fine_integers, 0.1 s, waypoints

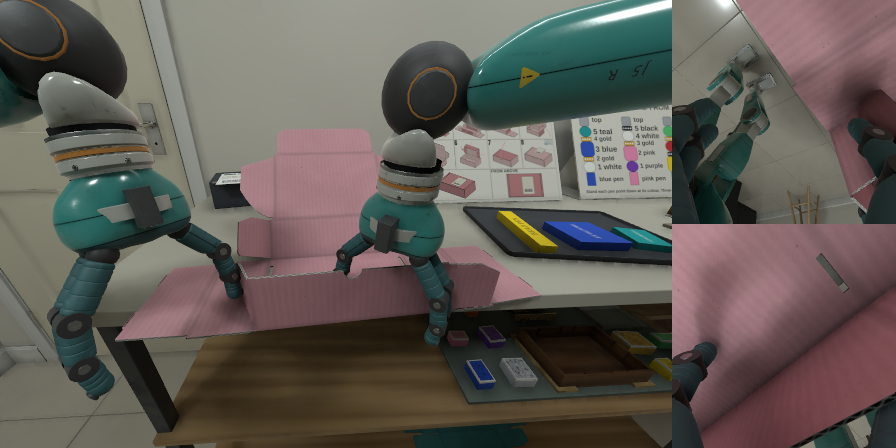R 437 -63 832, 6 5 -100, -56 -83 -8, 114, tips 0 -66 145, 12 65 147, -12 66 147. L 376 158 864, -15 -18 -97, 84 -54 -3, 110, tips 0 63 146, 12 -64 146, -12 -64 146. Base. Head 0 25. Camera 198 0 1052, 91 0 -42, 0 -100 0
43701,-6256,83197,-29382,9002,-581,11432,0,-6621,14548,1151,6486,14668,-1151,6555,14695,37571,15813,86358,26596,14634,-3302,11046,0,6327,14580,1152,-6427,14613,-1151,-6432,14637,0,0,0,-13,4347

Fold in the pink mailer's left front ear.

43324,-6292,82013,-29892,9008,-218,9931,0,-5928,14730,1151,6531,14674,-1152,6548,14703,38566,11811,86358,26514,14607,-3304,11358,0,6634,14487,1152,-6363,14607,-1151,-6447,14636,1,4,-13,-70,4356
